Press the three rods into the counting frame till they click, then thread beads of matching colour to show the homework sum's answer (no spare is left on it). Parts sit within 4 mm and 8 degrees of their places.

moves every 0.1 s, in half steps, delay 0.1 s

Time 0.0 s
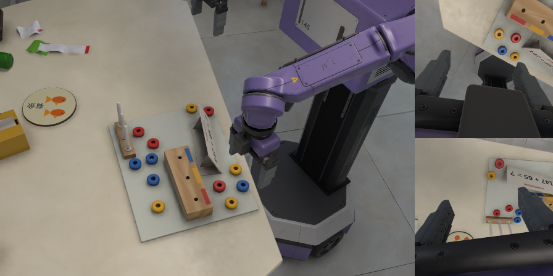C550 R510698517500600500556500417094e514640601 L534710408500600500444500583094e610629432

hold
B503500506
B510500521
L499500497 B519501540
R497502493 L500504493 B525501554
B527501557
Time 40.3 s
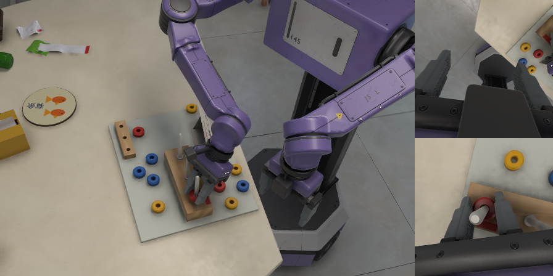C550 R505758418464587466432500573041e491687509 L551711384500600500428500570094e620629424

hold
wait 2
R503496503499502501500
R507490507499508501500
R516480516500516500500
R524472521500526500500
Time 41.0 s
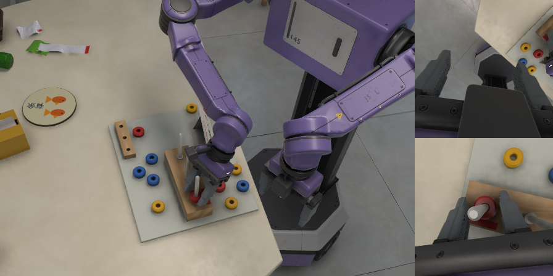C550 R505758418463586466433500574045e491687509 L551711384500600500428500570094e620629424

R532464527500534500500e511476483
R542464528500540500500e521474476 Le499500501
R552472524500542500500e533480465
R558486516500544500500
R559510509500544500500
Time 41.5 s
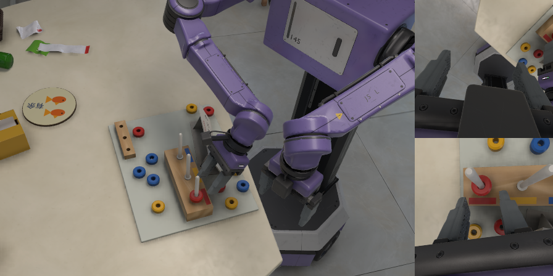C550 R513751423456586476453501588045e494682505 L551711384500600500428500570094e620629424

R552526507500544500500
R532538521501542499500
R511540540501542499500e520510483
R494536551501538499500e501506499
R489530551500534500500e494506503
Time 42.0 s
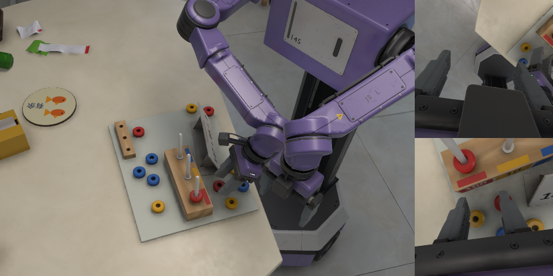C550 R522756427451587492484500599045e504681497 L551711384500600500428500570094e620628424

R487520538500526500500 Le501502499
R491512525500518500500
R496508513
R499502504500504500500
hold
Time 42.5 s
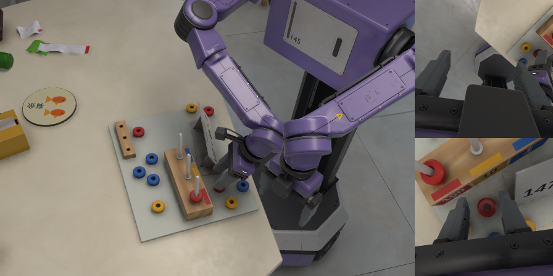C550 R520761435450587501502501600045e502682498 L551711384500600500428500570094e620629424

hold
R500506500
R500516500
R501532501
R500542500
R501542501
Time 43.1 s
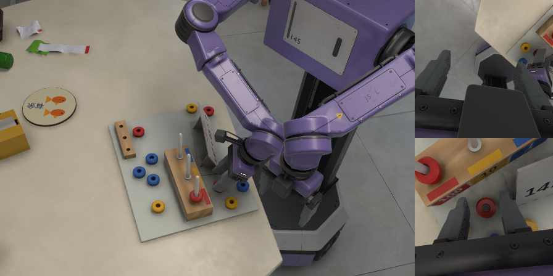C550 R520764435450587501503500600045e503683498 L551711384500600500428500570094e620629424

R500532500
R500516500500500500500
hold
hold
R501500501500500500460
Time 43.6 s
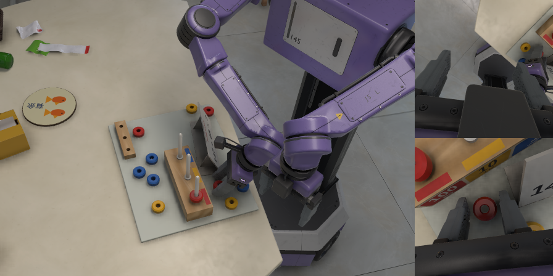C550 R520769435450587501503500600045e504687497 L551711384500600500428500570094e620629424

R500500500500500500460
R500500500500500500490
R500500500500500500490
R500500500500500500490
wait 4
R500490500500498500500
R500476500500494500500
R499452499500482500500e480476514
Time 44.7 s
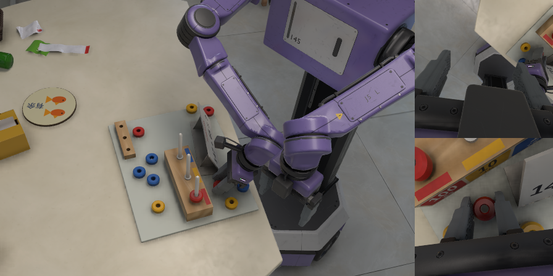C550 R520769435450587501502500600033e504686497 L551711384500600500428500570094e620629424

R499432499500472500500e472468523
R499408496500462500500e463454534
R496392493500456500500e463446537
R492378489501456501500e465442541
R486372483501458501500e469448540
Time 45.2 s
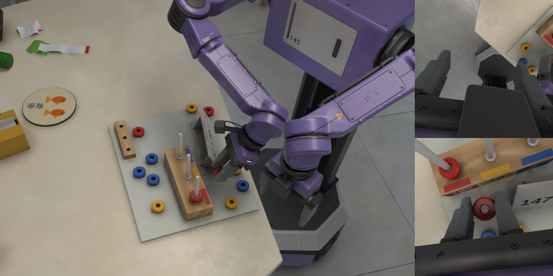C550 R520754434451587490481501598033e498679502 L551711384500600500428500570094e620629424

R473380470500464500500e476462532
R459396456500470500500
R441440440500478500500
R432484432500484500500e499526496
R441510440
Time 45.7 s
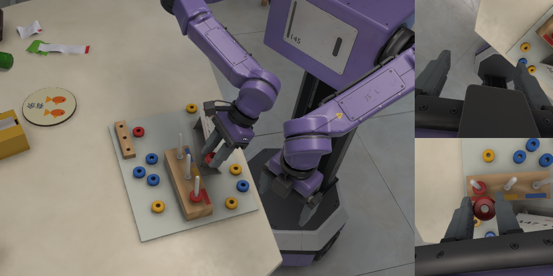C550 R512730426455587478455500589033e493670509 L551710385500600500428500570094e620629424

R458514457
R479508479499498501500
R492504491
hold
hold
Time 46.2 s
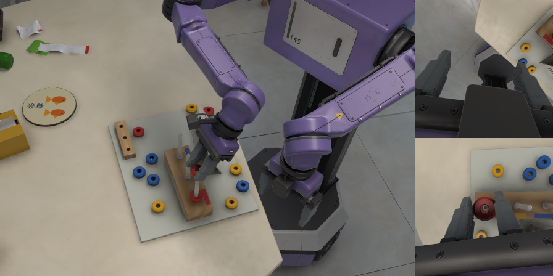C550 R504731418456587477453500588033e494675507 L551711384500600500428500570094e620629424

hold
R503510500
R503520500
R501530501
R500536500
R500544500e499528499
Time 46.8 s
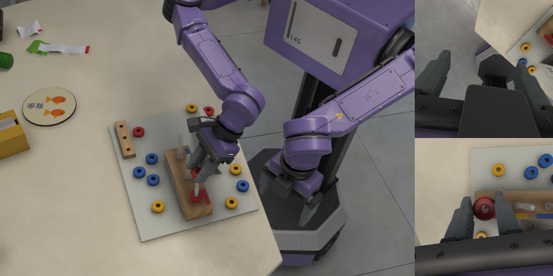C550 R505734418456587477453500588033e494676506 L551711384500600500428500570094e620629424

R500552500
R501564501
R500568500
R500564500e504532496
R500552500e503530497
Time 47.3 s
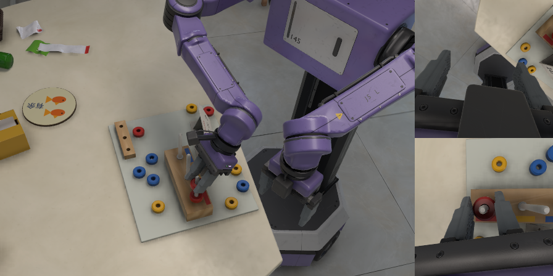C550 R505746418456587477453499588033e494682505 L551711384500600500428500570094e620629424

R501536501
R501524501499500499512
R500510500
hold
hold
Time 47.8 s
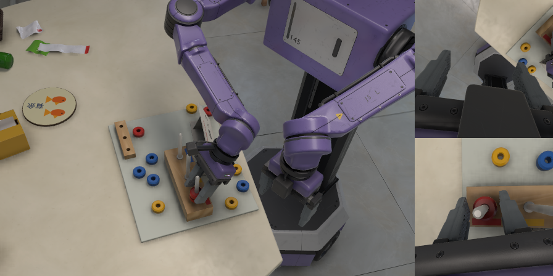C550 R505754418456587476453500588045e495686505 L551711384500600500428500570094e620629424

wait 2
R500486500
R500470500500498500500
R503438500500496500500e494472508
R507414501500492500500e493458507
R523394503500490500500e494450508
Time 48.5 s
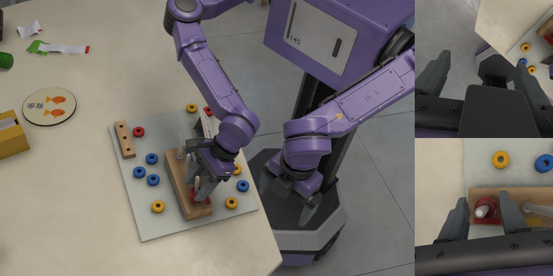C550 R505751418456587476452500588045e494684506 L551711384500600500428500570094e620629424

R542398503500490500500e503446503
R566452504501490501500e513472490
R583518504501490501500e524504473
R588576506501490501500e526532472
R579600506500490500500e527546470 Le500500500
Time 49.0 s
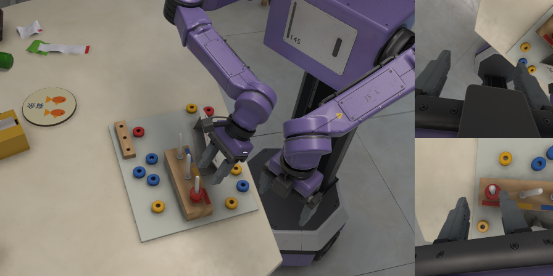C550 R515735419458587473445500584045e495677505 L551710385500600500428500570094e620629424

R564608504500490500500e524554476 Le499500501
R548602503499492499500e520554483
R528584503499494499500
R513558501499496499500
R503532500500496500500
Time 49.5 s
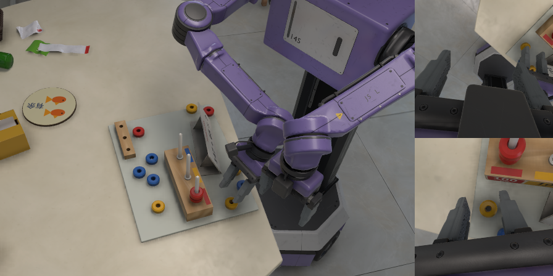C550 R528755420460587470440500580045e500687500 L551710384500600500428500570094e620628424

hold
hold
hold
R500506503
R500516506
R500532506
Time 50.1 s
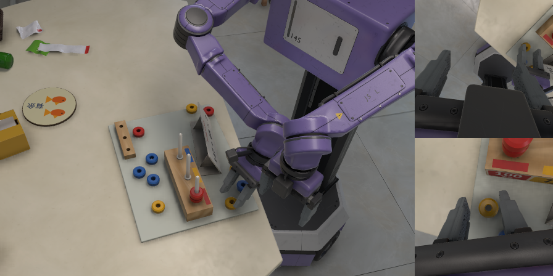C550 R529761420460587469439500579045e501689500 L551711384500600500428500570094e620628424

R499542504
R500540503
R499530501e504518499
R500516500e503516500
hold
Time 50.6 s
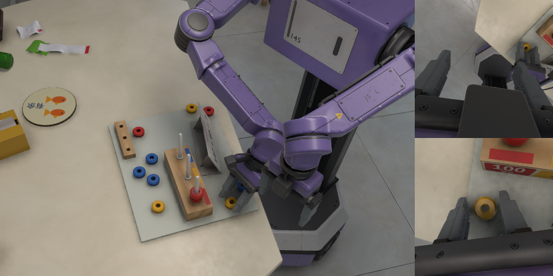C550 R528769420460586469439500579045e502692499 L551711384500600500428500570094e620628424

R500500500
R499500501500500500460
R499500501500500500460
R500500500500500500460
R500500500500500500490
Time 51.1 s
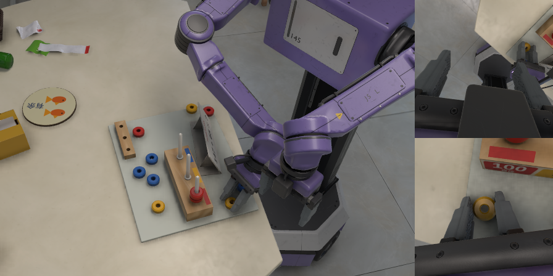C550 R528770420460587469439500579033e502693500 L551711384500600500428500570094e620628424

R500500500500500500490
R500500500500500500490
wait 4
R500488500
R500472500
R499442501
R496416504e484456507
R483396508e474446517
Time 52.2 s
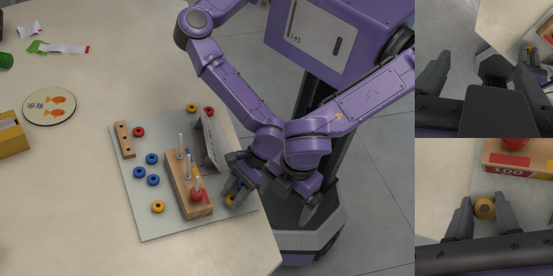C550 R528763420460586469439500579033e501691500 L551711384500600500428500570094e620628424

R470388515e465446530
R446390525e456444544
R429400534e447446561
R414416541500498500500e443454573
R407426545e445464580
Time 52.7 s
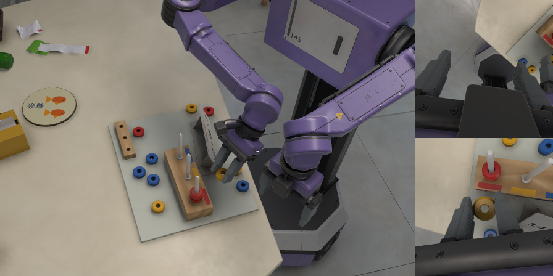C550 R521742424461587469439500579033e493679507 L551711384500600500428500570094e620627423

R405440546e449476582
R411456544e459490572
R432482534
R458502520
R480512508
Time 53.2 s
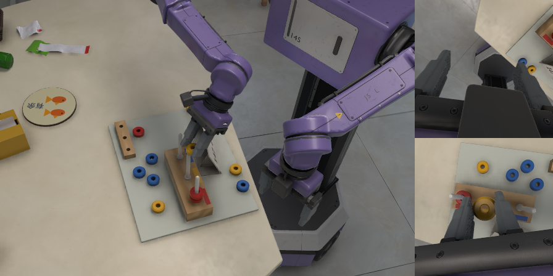C550 R501730434461587468438501578033e482674524 L551710385500600500428500570094e620628424

R493508501501500501500
hold
hold
hold
R500508500
R501520499
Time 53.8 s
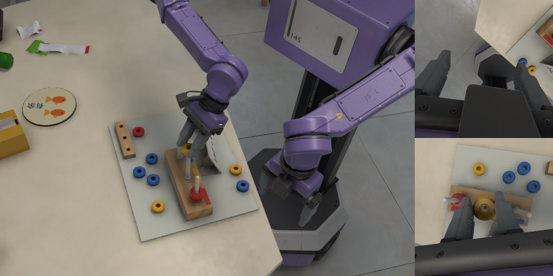C550 R499732435461587469438500578033e482675525 L551711384500600500428500570094e620628424

R503530500
R501536501
R500548500e499528499
R500560500e499534499
R500576500e500542494
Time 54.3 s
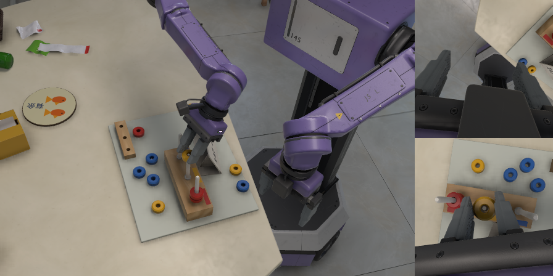C550 R499738435461587469438500578033e482677525 L551711384500600500428500570094e620628424

R500584500e503544494
R500580500e504544493
R500566500
R501546501
R501528501499500499513
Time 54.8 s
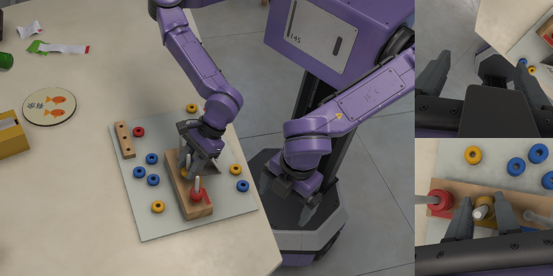C550 R499756434461587469438500578033e482686523 L551711384500600500428500570094e620628424

R500512500
hold
hold
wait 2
R504492504500498500500
R511480509500496500500
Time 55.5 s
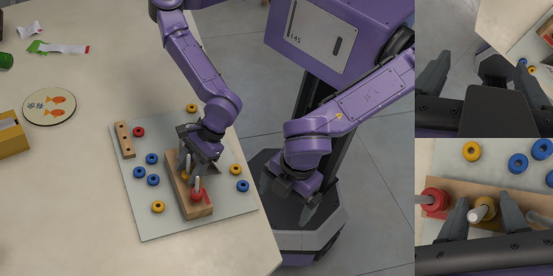C550 R499758434461587469438500578046e483688523 L551711384500600500428500570094e620628424

R524460518500492500500
R540442528500490500500e490472518
R556430540501488501500e490466518
R573430545501486501500
R589450544500484500500
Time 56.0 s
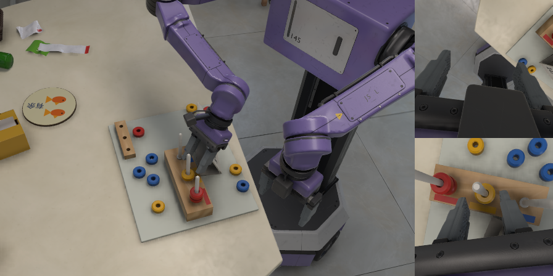C550 R504751438463587467434501575046e481683526 L551711384500600500428500570094e620628424

R602474534500484500500e511478477
R607496503501484499500e526496449
R605508469503484500500e540506424
R591528444500484500500e548520418 Le500500500
R575552437500484500500e548536427 Le501500499
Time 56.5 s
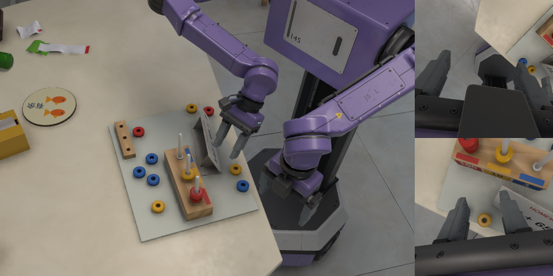C550 R526744443467587462425500566046e484679519 L551711385500600500428500570094e620628424

R551576452500484500500e537554452
R530580468500486500500e524554473 Le501502501
R514570486499490499500
R506552494499492499500
R501526499
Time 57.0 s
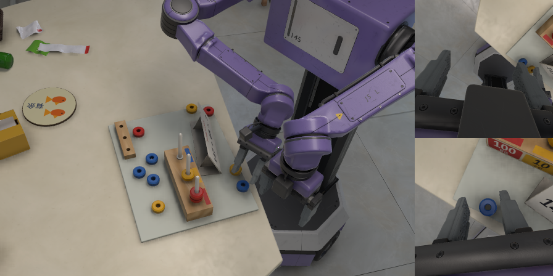C550 R537756433470587460419499558046e492688508 L551711384500600500428500570094e620628423

hold
hold
hold
R497508503
R496516504
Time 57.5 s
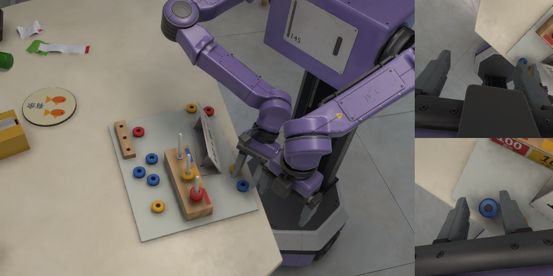C550 R538761433472587459417500556046e492690509 L551711384500600500428500570094e620628424

R497532506
R499542504e503528503
R500542503
R500532503
R500518503
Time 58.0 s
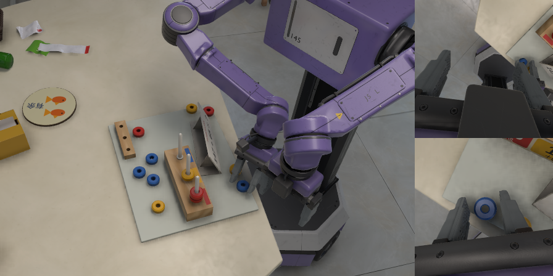C550 R537767434472587459417500556046e492694509 L551711384500600500428500570094e620628424

hold
R500502500
R500500500500500500460
R500500500500500500460
R500500500500500500463
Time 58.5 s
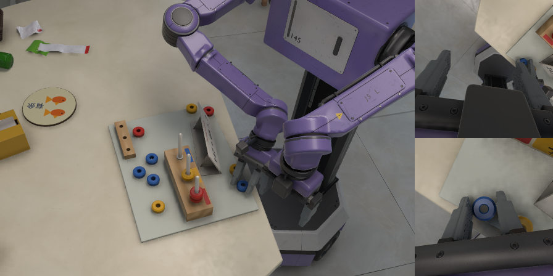C550 R537770434472587459417500556037e493695509 L551711384500600500428500570094e620628424

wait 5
R500488500
R500472500
R494444503e489472508
R486422506e480460517
R469404511500498500500e470450532
